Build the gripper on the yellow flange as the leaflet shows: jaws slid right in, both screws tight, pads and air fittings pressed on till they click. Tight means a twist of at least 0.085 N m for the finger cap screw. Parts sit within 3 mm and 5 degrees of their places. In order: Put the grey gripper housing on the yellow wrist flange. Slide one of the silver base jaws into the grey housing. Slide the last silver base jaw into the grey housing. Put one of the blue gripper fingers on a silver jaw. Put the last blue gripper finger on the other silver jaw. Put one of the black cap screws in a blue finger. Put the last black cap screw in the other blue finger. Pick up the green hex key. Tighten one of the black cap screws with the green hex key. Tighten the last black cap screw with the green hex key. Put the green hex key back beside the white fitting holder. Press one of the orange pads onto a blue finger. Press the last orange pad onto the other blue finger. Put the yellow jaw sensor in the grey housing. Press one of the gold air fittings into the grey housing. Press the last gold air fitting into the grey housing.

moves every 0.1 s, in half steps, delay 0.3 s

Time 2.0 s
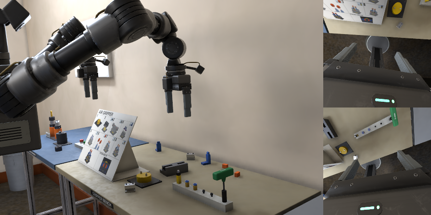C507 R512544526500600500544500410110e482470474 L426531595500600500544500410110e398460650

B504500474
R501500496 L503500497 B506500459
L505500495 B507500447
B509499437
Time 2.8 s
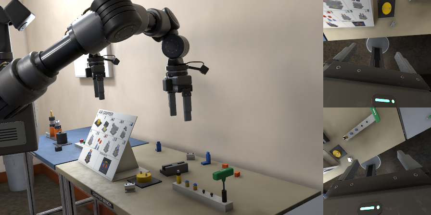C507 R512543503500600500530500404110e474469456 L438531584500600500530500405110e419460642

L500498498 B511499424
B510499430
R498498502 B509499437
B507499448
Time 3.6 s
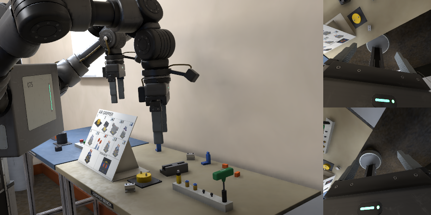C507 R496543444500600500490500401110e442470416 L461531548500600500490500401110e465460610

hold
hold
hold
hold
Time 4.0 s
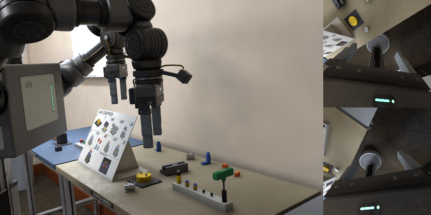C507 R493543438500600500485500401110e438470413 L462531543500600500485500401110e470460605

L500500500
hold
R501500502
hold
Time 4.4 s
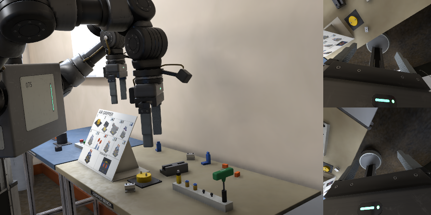C507 R493543439500600500485500401110e438469413 L462531544500600500485500401110e470460605

hold
hold
L508514512499496498500e496498514
L517532528500492494493e492496530
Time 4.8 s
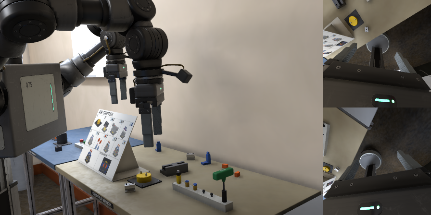C507 R493543439500600500485500401110e438470413 L462531544500600500485500401110e470460605

L533558553498486488500e488496550
L545578570497482484489e485496559
L553592584498478482500e488504562
L557598589498476482494e497522558
L560600590500474481500e507534550
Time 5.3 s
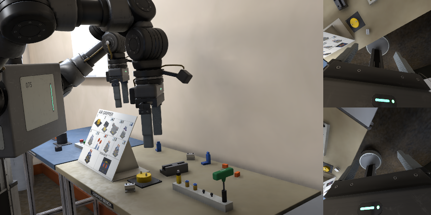C507 R493543439500600500485500401110e438470413 L465537548504600500490501401103e469460609

L560600590500474481494e517550547
L560602592502474480500e522564545
L560602592504476480495e527582548
L561602594504476480500e524590549
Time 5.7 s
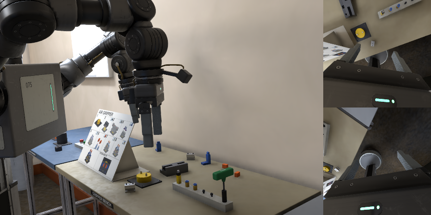C507 R493543439500600500485500401110e438470413 L475555564515599501505500400091e468463621

L561600594504476480494
L563600594506476479500
L562602592506476479496
L563600589507478481500
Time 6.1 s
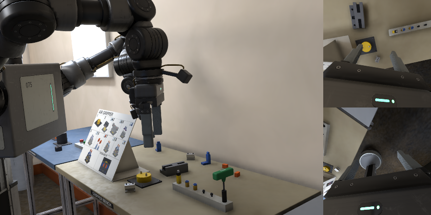C507 R493543439500600500485500401110e438470413 L487574582526596506521500402080e473477630

L563596587507480483500
L556580573507484487500
L546562555503490491500e491568532
L533538532e491548526
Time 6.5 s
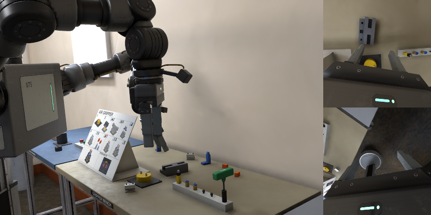C507 R493543439500600500485500401110e438470413 L498593599536592514536500407070e474495639

L522522516501498497503
L513510507
L508506504
hold
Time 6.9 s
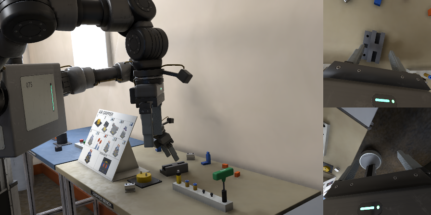C507 R493543439500600500485500401110e438470413 L507606610540589520543500410070e472507645

L503500501497500499495
hold
hold
hold
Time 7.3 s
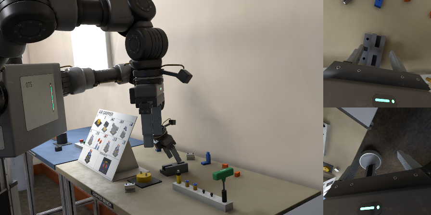C507 R493543439500600500485500401110e438469413 L509608611541589520543501410073e472509646

hold
hold
hold
hold
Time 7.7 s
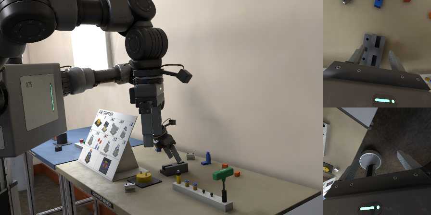C507 R493543439500600500485500401110e438469413 L509608611541589519543499410068e472509647

L498516501
L498532501
L498546501503500501500
L502544499
L499534498
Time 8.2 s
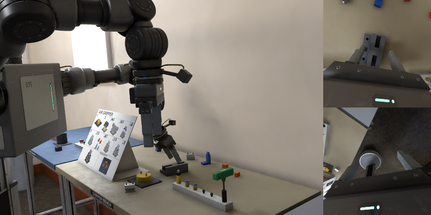C507 R493543439500600500485500401110e438469413 L509609611541589519543499410068e472509647

L499518498500500500460
L500506500499500498460
L500500500499500498460
L498500501500500500460
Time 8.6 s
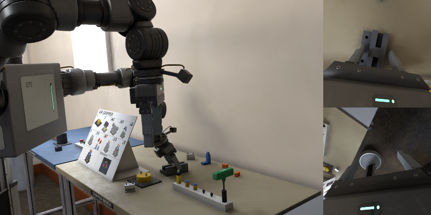C507 R494543439500600500485500401110e438469413 L509617611540589520544501410068e473515645

L500500500500500500490
L500500500500500500490
L497496499500500500490
L495480497500496500500
L491460492500486500500
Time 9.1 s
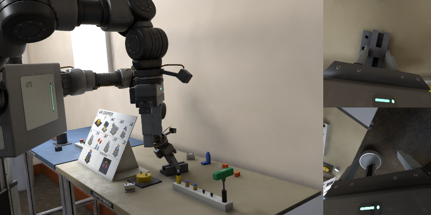C507 R493543439500600500485500401110e438469413 L509617611541589520544500410044e473516645

L479440479498458501500
L460430464500430500500e550446399
L445436452502406499500e561424351
L437450446504394499500e552416329
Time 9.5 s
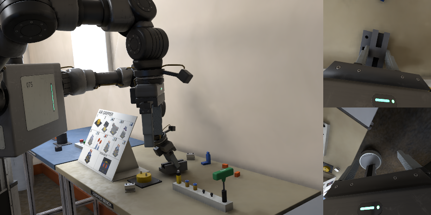C507 R494543439500600500485500401110e438470413 L508613611540589522549500413044e473514644

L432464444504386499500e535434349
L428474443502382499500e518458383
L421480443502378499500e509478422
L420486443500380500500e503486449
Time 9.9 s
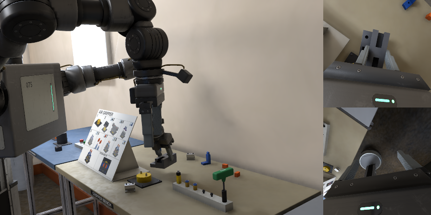C507 R494543439500600500485500401110e438469413 L498603602520589540590500456044e483502621

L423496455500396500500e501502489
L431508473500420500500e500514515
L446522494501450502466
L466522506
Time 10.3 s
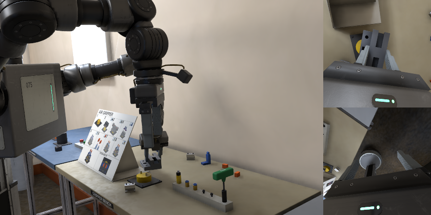C507 R493543439500600500485500401110e438470413 L483600591486589543595500532044e485496605

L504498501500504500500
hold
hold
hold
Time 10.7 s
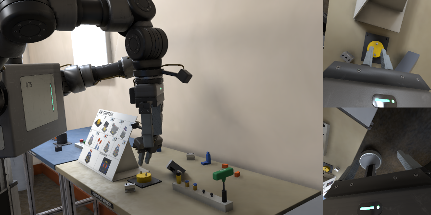C507 R493543439500600500485500401110e438470413 L475603590474589537582500558014e485499608

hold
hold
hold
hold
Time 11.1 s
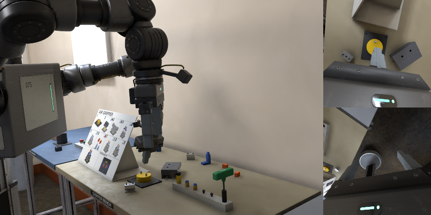C507 R493543439500600500485500401110e438470413 L477602589476589538584499554000e485498606

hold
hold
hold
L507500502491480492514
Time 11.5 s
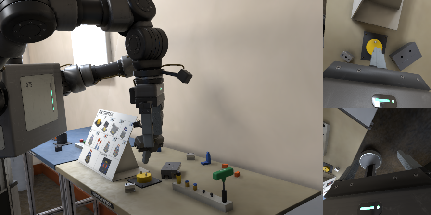C507 R493543439500600500485500401110e438470413 L477602589476589538584499554000e485498606

L516502503481456485520
L527504506473430473500
L535506510470414463533
L542506514471404455500
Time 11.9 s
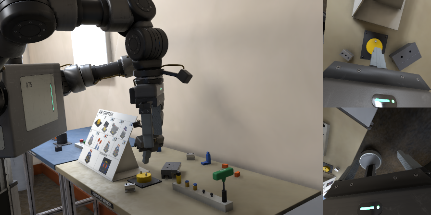C507 R493543439500600500485500401110e438470413 L477602589476591534580499560000e485498608

L545504515478400448517e446532628
L548502519487400445500e457530591
L549500523495400445513e478522543
L548500527506402444500e507508489
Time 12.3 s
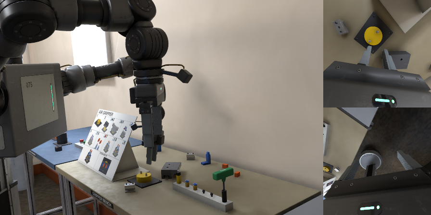C507 R493543439500600500485500401110e438470413 L484603591489599506535499594040e478500633

L548502533514400445513e535502437
L545504536524400449500e560492377
L541504538532402454513e569478324
L536504541540402460500e561478286
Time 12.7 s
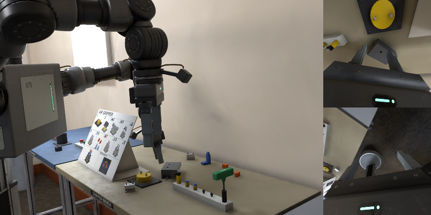C507 R493543439500600500485500401110e438470413 L493603596522597508470499595065e473504643

L535504544546404465508e542496286
L530508541546414473500e524532329
L521514535539430484500e511550373
L512520526523458493500e504542432
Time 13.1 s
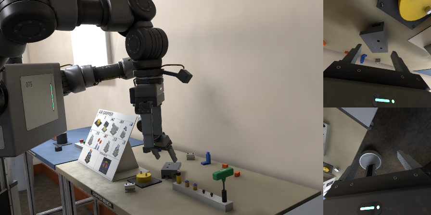C507 R493543439500600500485500401110e438469413 L500605604531584545418499558090e484501616

L507518517
L502512508
L499508503502500499500
L500504500
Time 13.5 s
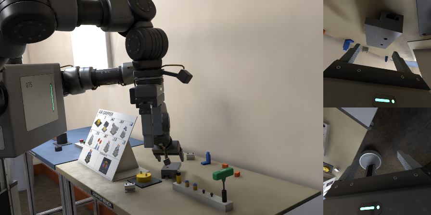C507 R494543439500600500485500401110e438470413 L505607610516569571402500522092e487508591

hold
hold
hold
hold
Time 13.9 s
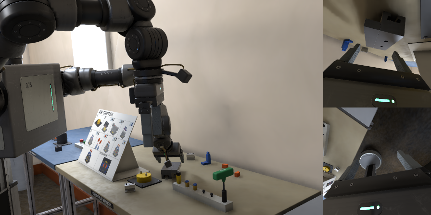C507 R493543439500600500485500401110e438470413 L505609610516568571402501521092e487510590

L500516500
L501532502
L501546502501500502500
L501546502
L500534500
